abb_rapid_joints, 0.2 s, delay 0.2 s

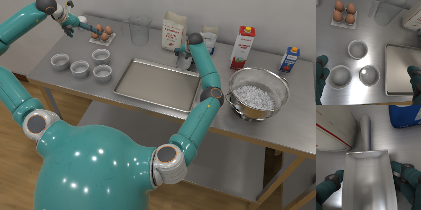R joints 112 44 -60 53 -102 71 -55, 775 -133 934, 47 21 -86, 3 -97 -22, 70, tips 0 -46 146, 12 42 147, -12 39 147. L joints 147 96 -85 103 -74 81 -44, 545 293 1145, 53 -20 -83, 0 -97 24, 126, tips 0 75 145, 12 -74 147, -12 -74 147. Torso joints 371. Camera -303 -300 1866, 60 17 -78, 30 -95 2
T_ROB_R: MoveAbsJ [111.6,44.3,-59.8,53.4,-102.4,70.6,-55.3], vmax, fine, tool0;
T_ROB_R: g_MoveTo 69.9;
T_ROB_R: Set_thumb [0.0,-46.5,146.0];
T_ROB_R: Set_index [11.5,42.5,146.9];
T_ROB_R: Set_middle [-11.5,38.6,146.9];
T_ROB_L: MoveAbsJ [147.5,95.7,-84.8,102.6,-73.7,80.9,-44.5], vmax, fine, tool0;
T_ROB_L: g_MoveTo 126.1;
T_ROB_L: Set_thumb [0.0,75.1,145.4];
T_ROB_L: Set_index [11.5,-74.1,146.5];
T_ROB_L: Set_middle [-11.5,-74.1,146.5];
Set_torso [370.6];

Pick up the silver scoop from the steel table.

T_ROB_R: MoveAbsJ [111.6,44.1,-59.8,53.0,-102.4,70.5,-55.5], vmax, fine, tool0;
T_ROB_R: g_MoveTo 47.6;
T_ROB_R: Set_thumb [0.0,-22.3,142.5];
T_ROB_R: Set_index [11.5,20.1,143.7];
T_ROB_R: Set_middle [-11.5,18.9,143.4];
